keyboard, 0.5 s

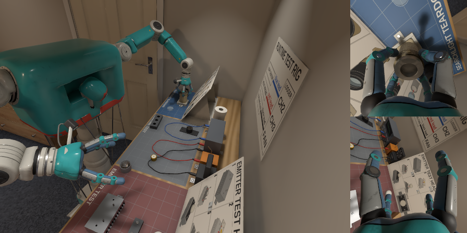R -136 353 293, 87 34 36, 42 -12 -90, 126, tips 0 -73 123, 72 0 123, 0 72 123, -72 0 123. L 95 577 1120, -1 100 0, -99 -1 16, 56, tips 0 36 123, 36 0 123, 0 -34 123, -34 0 123. Base. Camera 664, 3 58 82, 100 -5 0

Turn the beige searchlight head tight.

L> a1 f1 q9 z8 thumb 0 3 0 index 4 0 0 middle 0 -3 0 ring -4 0 0
